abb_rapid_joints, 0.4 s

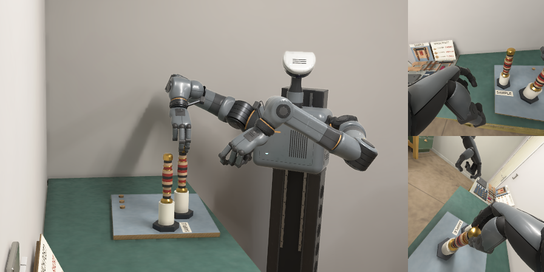R joints 126 105 -109 127 107 -55 13, 518 -257 264, 0 0 -100, 86 51 0, 23, tips 15 27 123, 25 66 125, 6 67 124, -14 43 56. L joints 74 37 -39 87 79 -80 41, 634 -23 258, -28 -33 -90, -89 44 12, 25, tips 18 -18 108, 26 -74 109, 6 -44 75, -13 -40 66. Torso joints 616. Camera 2174 550 648, -90 -40 -18, -41 91 4
T_ROB_R: MoveAbsJ [125.6,105.2,-108.7,126.8,106.5,-55.0,13.0], vmax, fine, tool0;
T_ROB_R: g_MoveTo 23.2;
T_ROB_R: Set_thumb [15.4,26.9,123.2];
T_ROB_R: Set_index [25.2,66.0,124.6];
T_ROB_R: Set_middle [5.6,67.1,124.3];
T_ROB_R: Set_ring [-13.5,42.6,56.4];
T_ROB_L: MoveAbsJ [73.8,36.8,-39.0,87.1,79.4,-80.4,41.3], vmax, fine, tool0;
T_ROB_L: g_MoveTo 24.6;
T_ROB_L: Set_thumb [17.6,-18.0,108.0];
T_ROB_L: Set_index [26.5,-74.3,109.3];
T_ROB_L: Set_middle [5.6,-43.8,74.7];
T_ROB_L: Set_ring [-13.1,-40.2,66.4];
Set_torso [616.0];

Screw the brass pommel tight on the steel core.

T_ROB_R: MoveAbsJ [124.5,105.1,-107.8,132.8,89.6,-60.0,43.5], vmax, fine, tool0;
T_ROB_R: g_MoveTo 8.4;
T_ROB_R: Set_thumb [21.4,63.7,107.5];
T_ROB_R: Set_index [23.3,47.1,117.9];
T_ROB_R: Set_middle [5.6,48.9,117.1];
T_ROB_R: Set_ring [-13.4,42.2,56.7];
T_ROB_L: MoveAbsJ [73.8,36.9,-39.0,87.2,79.4,-80.4,41.4], vmax, fine, tool0;
T_ROB_L: Set_thumb [17.4,-17.7,108.0];
T_ROB_L: Set_index [26.7,-74.5,109.4];
T_ROB_L: Set_middle [5.6,-43.9,74.8];
T_ROB_L: Set_ring [-13.3,-40.1,66.2];
